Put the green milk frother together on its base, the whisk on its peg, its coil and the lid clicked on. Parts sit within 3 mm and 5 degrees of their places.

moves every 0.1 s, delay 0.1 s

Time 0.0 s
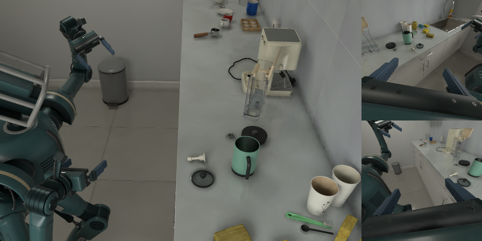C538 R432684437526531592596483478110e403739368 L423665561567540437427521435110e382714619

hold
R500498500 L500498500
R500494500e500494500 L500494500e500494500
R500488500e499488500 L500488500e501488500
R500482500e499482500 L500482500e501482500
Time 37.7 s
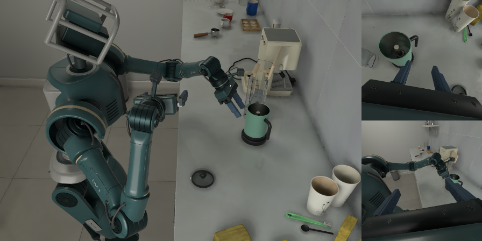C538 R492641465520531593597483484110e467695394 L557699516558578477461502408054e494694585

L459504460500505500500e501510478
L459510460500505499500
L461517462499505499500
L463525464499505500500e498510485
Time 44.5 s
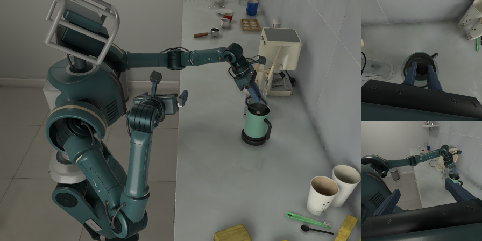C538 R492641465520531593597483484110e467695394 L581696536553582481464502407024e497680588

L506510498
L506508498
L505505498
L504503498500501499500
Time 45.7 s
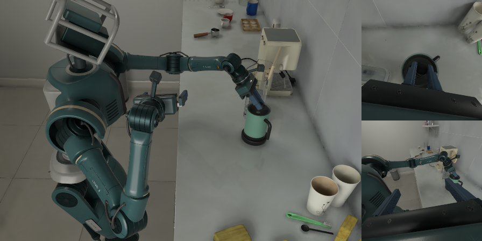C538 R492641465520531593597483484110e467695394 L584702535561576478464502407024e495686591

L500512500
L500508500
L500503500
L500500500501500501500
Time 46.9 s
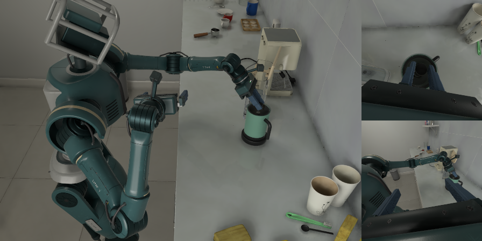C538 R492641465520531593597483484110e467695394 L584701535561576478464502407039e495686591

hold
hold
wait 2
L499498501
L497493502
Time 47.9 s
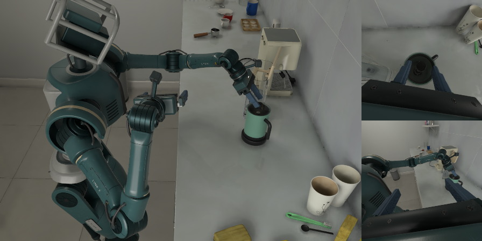C538 R492641465520531593597483484110e467695394 L580695536561576478464502407050e495682594

L478464508
L480469508
L485477506
L489486504
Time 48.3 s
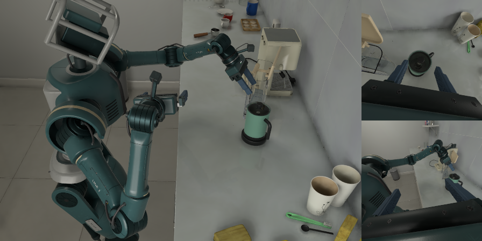C538 R492641465520531593597483484110e467695394 L572682539561576478464502407070e494679597

L495493502
hold
hold
L500500500
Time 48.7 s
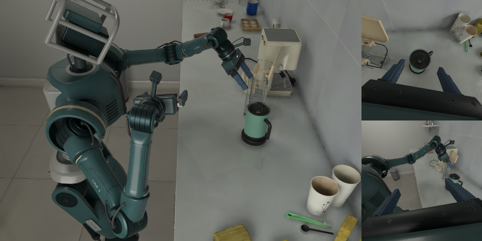C538 R492641465520531593597483484110e467695394 L569678540561576478464502407080e493678599

hold
hold
hold
hold
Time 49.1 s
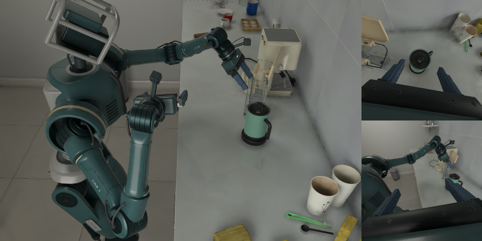C538 R492641465520531593597483484110e467695394 L569678540561576478464502407080e493677599

hold
hold
hold
hold
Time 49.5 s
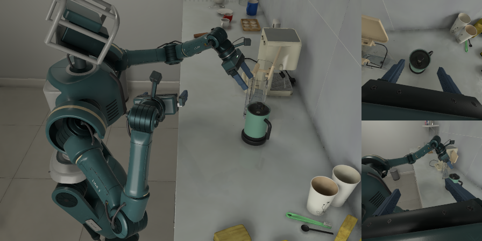C538 R492641465520531593597483484110e467695394 L569678540561576478464502407080e493677599

done
